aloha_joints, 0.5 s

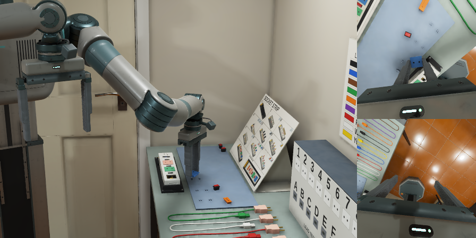R joints 100 16 -87 86 -81 97 -108, 626 -14 434, 0 0 -100, 0 -100 0, 128. L joints 66 8 118 118 -57 -82 73, 238 586 66, 0 0 -100, 46 -89 0, 39. Torso joints 821. Base. Camera 1716 -318 803, -83 47 -30, 49 87 1
[1.145, 0.140, 2.053, 2.063, -0.995, -1.433, 1.277, 0.30, 1.745, 0.271, -1.511, 1.507, -1.411, 1.686, -1.890, 1.00, 0.821, 0.000, 0.000, 0.000]

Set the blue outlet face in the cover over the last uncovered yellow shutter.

[0.949, -0.027, 1.979, 2.253, -0.841, -1.682, 0.460, 0.25, 1.745, 0.270, -1.511, 1.507, -1.411, 1.686, -1.890, 1.00, 0.821, 0.000, 0.000, 0.000]
